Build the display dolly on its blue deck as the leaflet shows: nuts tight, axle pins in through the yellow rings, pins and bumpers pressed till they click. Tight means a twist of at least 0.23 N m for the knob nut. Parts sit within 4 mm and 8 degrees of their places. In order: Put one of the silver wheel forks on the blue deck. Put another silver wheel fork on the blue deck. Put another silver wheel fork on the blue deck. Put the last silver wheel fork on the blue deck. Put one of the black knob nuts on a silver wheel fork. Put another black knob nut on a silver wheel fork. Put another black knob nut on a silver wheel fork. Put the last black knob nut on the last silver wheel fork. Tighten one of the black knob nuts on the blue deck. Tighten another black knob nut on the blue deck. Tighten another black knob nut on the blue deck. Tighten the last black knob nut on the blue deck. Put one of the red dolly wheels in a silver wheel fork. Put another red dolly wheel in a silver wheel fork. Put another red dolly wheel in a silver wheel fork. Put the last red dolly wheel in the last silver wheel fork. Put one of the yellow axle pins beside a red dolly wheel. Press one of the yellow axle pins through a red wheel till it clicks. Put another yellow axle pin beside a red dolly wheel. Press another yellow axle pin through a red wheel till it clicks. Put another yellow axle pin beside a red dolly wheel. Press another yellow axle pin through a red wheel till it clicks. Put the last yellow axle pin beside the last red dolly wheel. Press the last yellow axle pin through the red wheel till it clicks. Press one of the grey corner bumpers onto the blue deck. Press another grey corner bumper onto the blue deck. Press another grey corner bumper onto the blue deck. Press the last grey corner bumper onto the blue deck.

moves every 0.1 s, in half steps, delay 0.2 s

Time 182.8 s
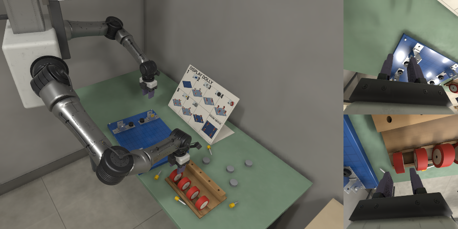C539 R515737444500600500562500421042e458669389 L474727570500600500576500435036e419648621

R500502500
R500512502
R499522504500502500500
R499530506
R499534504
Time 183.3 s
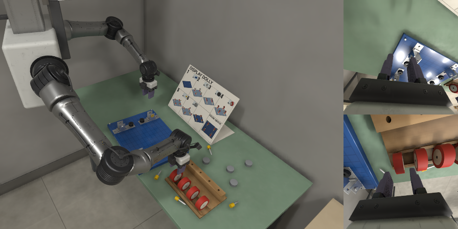C539 R515738444500600500561500421042e458669389 L474727570500600500576500435036e419648621

R500534502
R500528500
R500514500
R500504500
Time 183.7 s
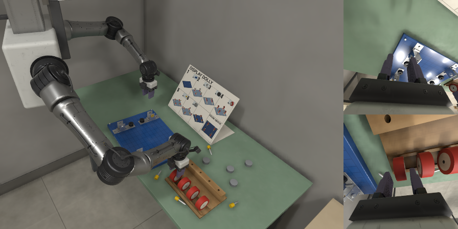C539 R515745445500600500561500420042e458672392 L474727570500600500576500435036e419648621

hold
R500500500500500500460
R498500500500500500460
R500500500500500500460
R500500500500500500462
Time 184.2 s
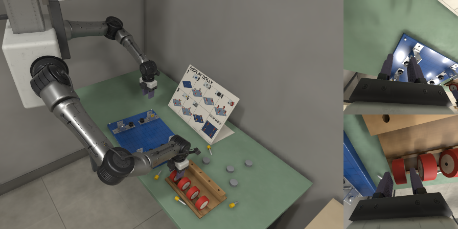C539 R515747445500600500561500420042e458673392 L474727570500600500576500435036e419648621

hold
hold
hold
hold
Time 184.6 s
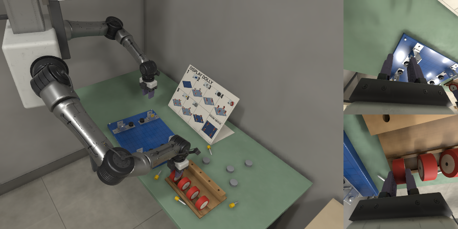C539 R515747445500600500561500420024e458673392 L474727570500600500576500435036e419648621

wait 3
R500482500
R497462504500496500500
R481444522500478500500
R460436543500454500500
R436448568500428500500e508482497
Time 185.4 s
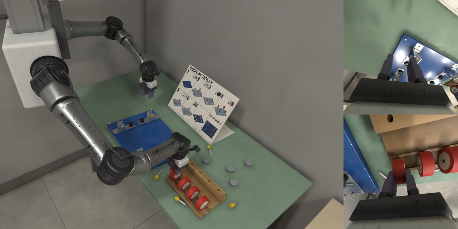C539 R514741445500600500563500422024e458672391 L474727570500600500576500435036e419648621

R421464586500408502500e515492510
R412474595500398502500 Le504490499
R412478597500396500500
R412482597502396500500
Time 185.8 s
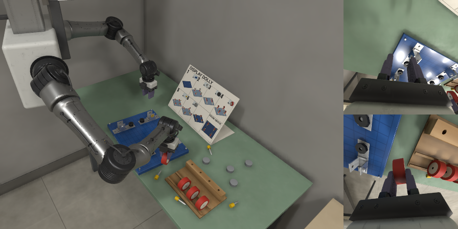C539 R500731461500600499595500469024e460668390 L474727570500600500576500435036e419648621

R412482595502398502500
R410482594500398502500
R412480597500398500500
R412480597500398500500
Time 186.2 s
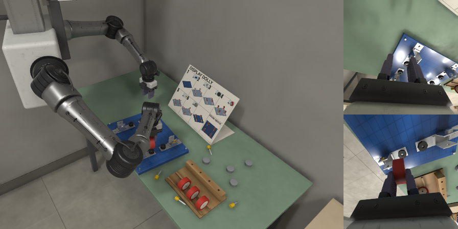C539 R481727481500600500590500544024e465672399 L474727570500600500576500435036e420647621

R412480595500398500500
R412482595500398500500e535508608
R410482594500398502500
R412486593500400502500
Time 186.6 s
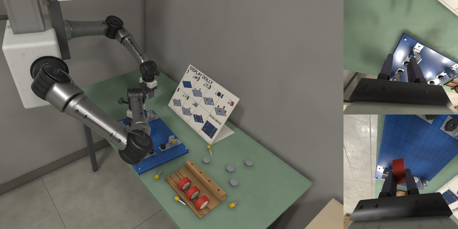C539 R461723502501600500534500594024e472677418 L474727570500600500576500435036e420647621

R419496588500404500500
R436520568500426500500
R455538546502448502500
R479542521502474502500
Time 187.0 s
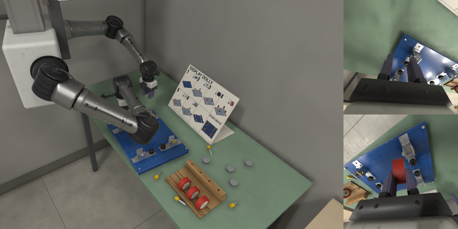C539 R443721521501600500462501593024e477678444 L474727570500600500576500435036e420646621

R493536505500492500500
R500520500
R500506500
hold
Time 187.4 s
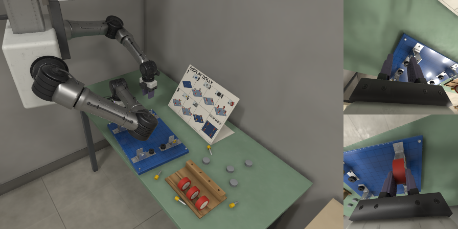C539 R439730526500600500447500585024e475681453 L474727570500600500576500435036e420646621

hold
R500514498
R500530498
R500540498
R500544500502498500500
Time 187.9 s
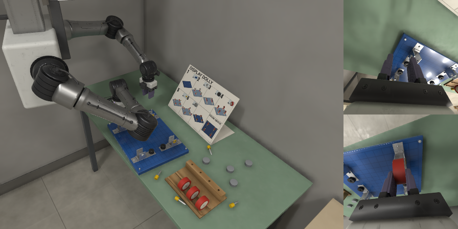C539 R439731526500600500447500585024e475681452 L474727570500600500576500435036e420646621

R500542500
R500534500500500500500
R500518500
R500506500
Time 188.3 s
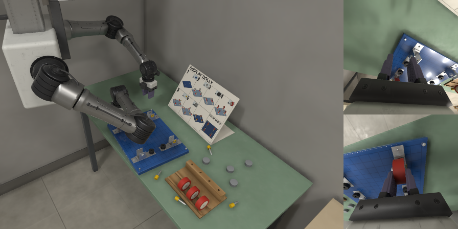C539 R439740525500600500447500584024e473685451 L474727570500600500576500435036e420646621

hold
hold
R500500500500500500512 L494498513
R500498500 L488494531
R498484500 L478486559
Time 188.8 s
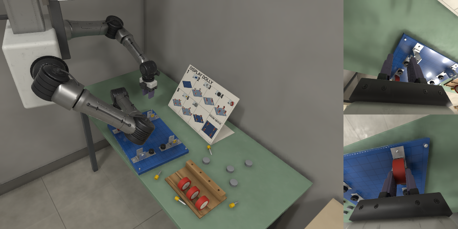C539 R439743525500600500447500585024e472686451 L474727570500600500576500435036e420646621

R502464498500502500518 L468482582
R516444484500516500500 L463488594
R533434464500534500500 L463498588
R557450437500558500500 L476512559
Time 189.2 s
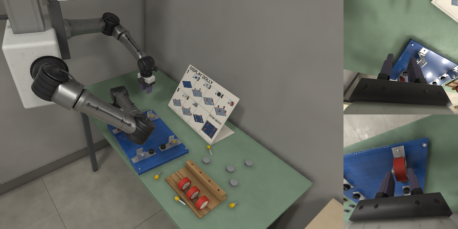C539 R440737525500600500448500586042e474683449 L468724584500600500576500435036e408644632

R576472416498578500500 L488522531
R586490405498586502500 L495518509
R588496405500588500500
R586500407500590500500
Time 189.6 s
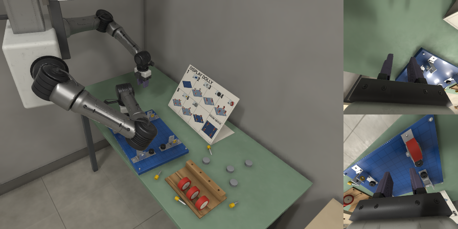C539 R453728511500600500493500600042e475678429 L464727595500600500576500435036e402645636

R586500407500588500500
R586502405500588500500
R586500405498588500500
R586500407498588500500
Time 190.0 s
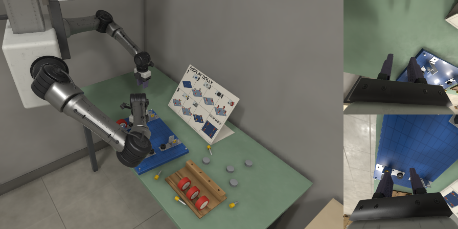C539 R469728493500600501549500587042e470675411 L463727595500600500576500435036e402645636

R585500409500588500500
R586502407500588498500
R586500407498588498500
R586500407500588500500
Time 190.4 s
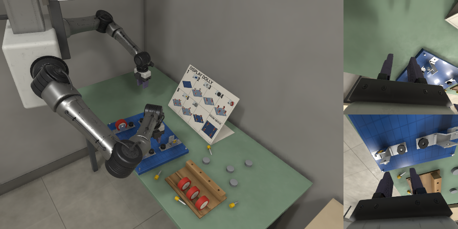C539 R488728473499600500592500538042e464668395 L463727595500600500576500435036e402645636

R588500407500588500500
R586502407498588500500
R583506411500586500500
R572520421500574498500
